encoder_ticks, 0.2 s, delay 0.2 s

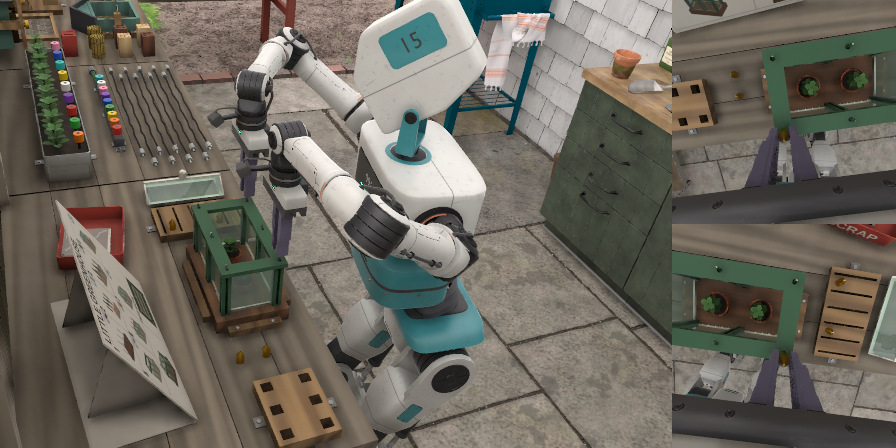R joints 126 37 -101 106 -59 93 -122, 393 -139 192, 0 0 -100, 17 -99 0, 17. L joints 130 29 -101 109 -54 88 -95, 356 88 193, 0 0 -100, 16 -99 0, 17. Torso joints 299. Base. Camera 614 1207 1079, -26 -77 -58, -96 24 11
3486,2464,899,3256,1374,3103,660,17,3524,2381,900,3290,1430,3053,972,17,299,0,0,2048

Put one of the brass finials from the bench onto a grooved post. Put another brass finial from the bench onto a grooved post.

3476,2467,895,3264,1363,3094,662,0,3514,2381,895,3299,1418,3041,977,0,299,0,0,2048
